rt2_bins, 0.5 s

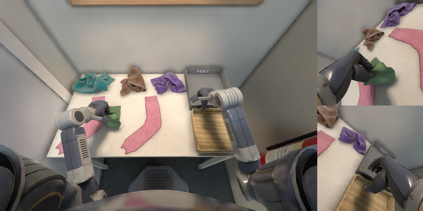R 466 -219 944, 0 0 -100, 100 1 0, 50, tips 15 14 125, 21 79 126, 4 79 125, -13 80 122, -27 82 110. L 417 268 910, 7 -1 -100, -99 14 -7, 4, tips 16 -33 126, 21 -52 126, 4 -52 126, -12 -47 122, -27 -49 109. Base. Head 0 58. Camera 101 0 1508, 53 0 -85, 0 -100 0

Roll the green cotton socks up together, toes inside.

0 128 128 128 128 128 128 122 128 128 128 128 128 128 128 128 128 128 128 128 128 128 128 109 130 135 126 113 97 255 128 128 128 128 128 128 128 128 128 128 128 128 128 128 128 128 128 128 128 128
